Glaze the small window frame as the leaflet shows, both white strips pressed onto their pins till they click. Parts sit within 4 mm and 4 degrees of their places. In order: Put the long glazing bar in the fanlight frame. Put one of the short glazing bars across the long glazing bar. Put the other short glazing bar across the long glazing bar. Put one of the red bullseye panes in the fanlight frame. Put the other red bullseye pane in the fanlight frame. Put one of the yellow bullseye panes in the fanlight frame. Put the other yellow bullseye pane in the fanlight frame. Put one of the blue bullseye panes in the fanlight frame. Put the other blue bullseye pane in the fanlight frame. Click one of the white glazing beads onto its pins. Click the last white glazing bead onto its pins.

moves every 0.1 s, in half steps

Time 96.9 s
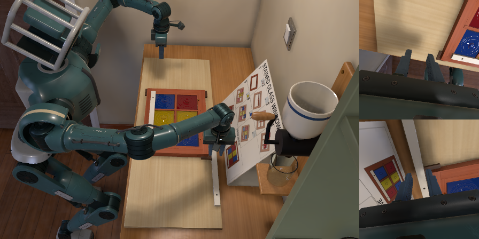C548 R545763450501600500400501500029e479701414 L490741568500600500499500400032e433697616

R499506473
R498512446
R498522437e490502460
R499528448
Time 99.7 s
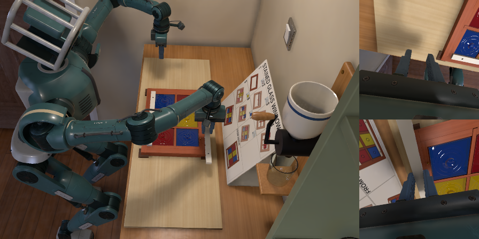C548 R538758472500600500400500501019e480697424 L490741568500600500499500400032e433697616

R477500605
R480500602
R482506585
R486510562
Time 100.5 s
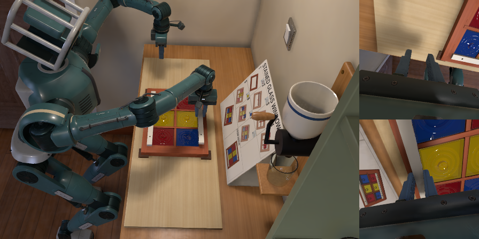C548 R532762498500600500400500501019e480701444 L490741568500600500499500400032e433697616

hold
hold
hold
R496506497
R495512496
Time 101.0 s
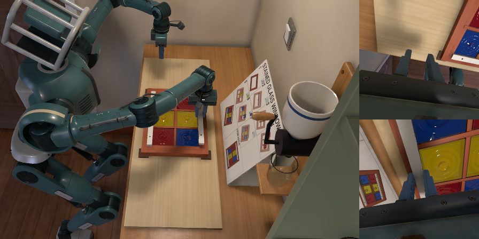C548 R532762498500600500400500501019e480701444 L489741568500600500499500400032e433697616

R498516496
R501516497
R502510499
R500504500
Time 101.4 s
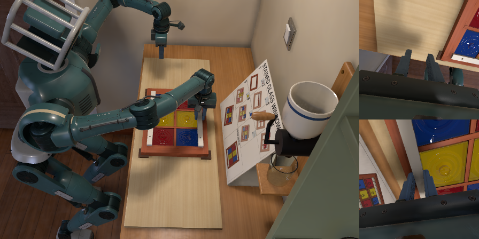C548 R532765497500600500400500501019e480702443 L490741568500600500499500400032e433697616

hold
hold
R500508500
R500516500
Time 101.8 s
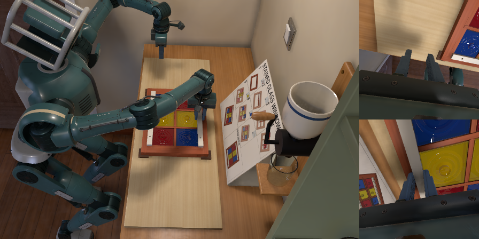C548 R532766497501600500400501501019e480703443 L489741568500600500499500400032e433697616

R500522500
R500528500
R500530500
R500526500
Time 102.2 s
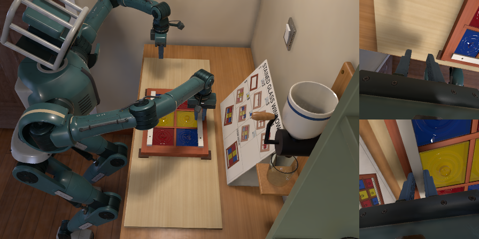C548 R532766497501600500400501501019e480703443 L489740568500600500499500400032e433697616

R500516500499500503500
R500506500
R500504500
hold
hold
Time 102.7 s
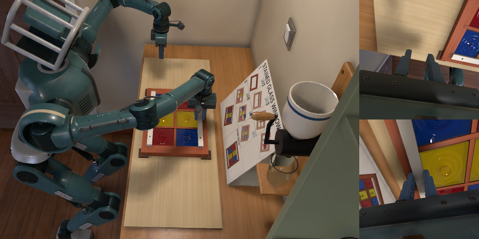C548 R532766497500600500400500501019e480703443 L489741568500600500499500400032e433697616

hold
R500500500500500500500
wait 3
R500500500500500500510
hold
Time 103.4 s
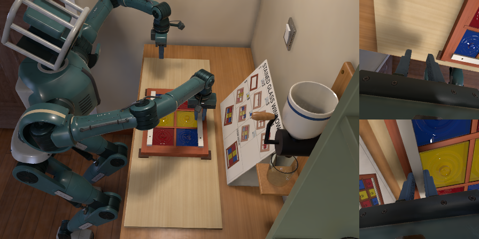C548 R532766497500600500400500500023e480703443 L490741568500600500499500400032e433697616

hold
hold
hold
R500496500
R499490498
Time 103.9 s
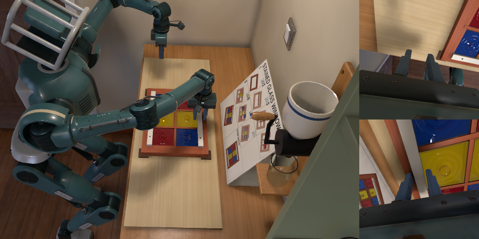C548 R532765497500600500400500500029e480703443 L490741568500600500499500400032e433697616

R493474488
R487460475
R477448458
R470442444
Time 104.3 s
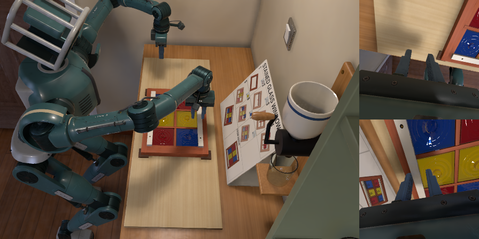C548 R529756490501600500400501500029e480697436 L490741568500600500499500400032e433697616

R463438431
R457438425
R455442422
R456448424
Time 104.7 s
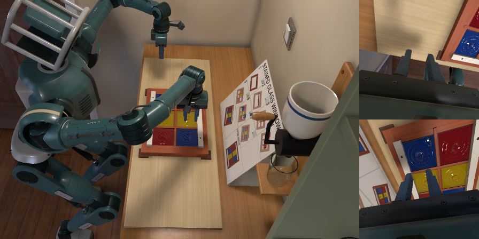C548 R521745477501600501400501500029e476687416 L489741568500600500499500400032e433697616

R456462424
R457474421
R457488421e462488425
R458496423
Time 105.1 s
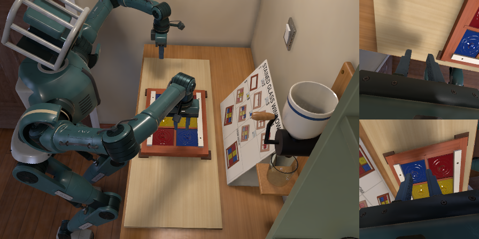C548 R511739458501600501400501500029e468683399 L489741568500600500499500400032e433697616

R458500427
R460500431
R469500442
R476500456
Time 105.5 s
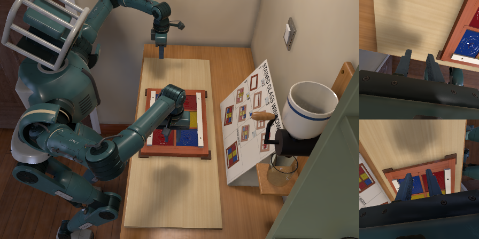C548 R503739445501600501400501500029e460684385 L489740568500600500499500400032e433697616

R487500475
R494500489
R499502498
R500504500
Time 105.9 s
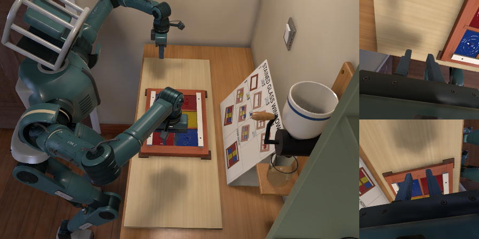C548 R502739443501600501400501500029e458685382 L489741568500600500499500400032e433697616

R500504500
hold
hold
hold
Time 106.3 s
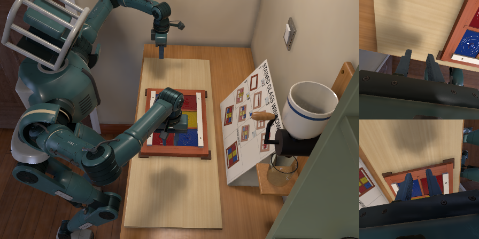C548 R502740443501600500400501500029e458685382 L489741568500600500499500400032e433697616

hold
hold
hold
hold
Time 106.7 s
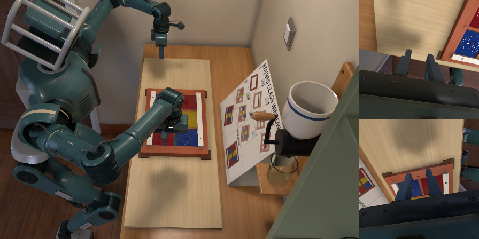C548 R502740443501600500400501500029e458685382 L489741568500600500499500400032e433697616

done
